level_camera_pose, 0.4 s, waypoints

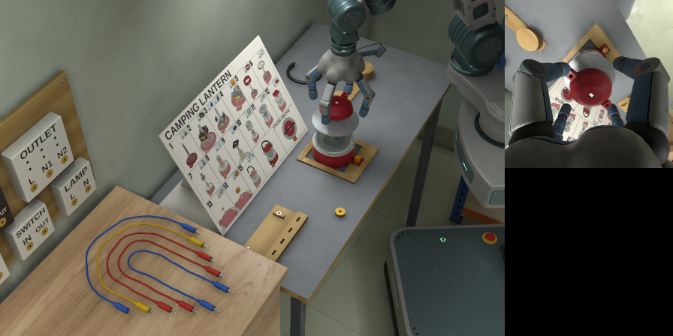R 176 1195 1339, -1 100 -2, -50 -3 -86, 103, tips 0 -54 157, 66 0 157, 0 67 158, -66 0 158. Base. Camera 1370, -2 73 68, 100 3 0
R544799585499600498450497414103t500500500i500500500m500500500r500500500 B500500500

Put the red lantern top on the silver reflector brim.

R544803585498600498450497414088t500510499m500485500
